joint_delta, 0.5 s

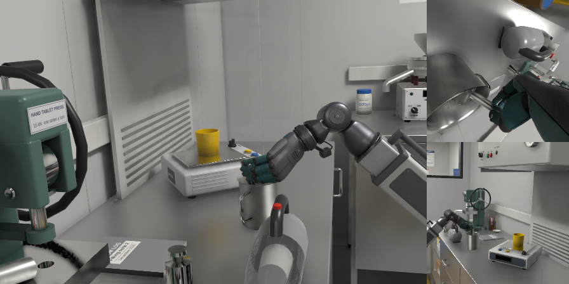R joints 45 132 34 20 -76 -122, 482 -372 1001, 49 -83 -28, 67 56 -49, 12, tips 16 34 122, 21 60 122, 3 61 123, -12 61 120, -28 58 107. Torso joints 277. Camera 1062 494 1315, -48 -85 -22, -86 50 -6

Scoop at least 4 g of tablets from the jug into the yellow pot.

R501500500501500500489t501520492i499490497m501491496r500497499l500500500
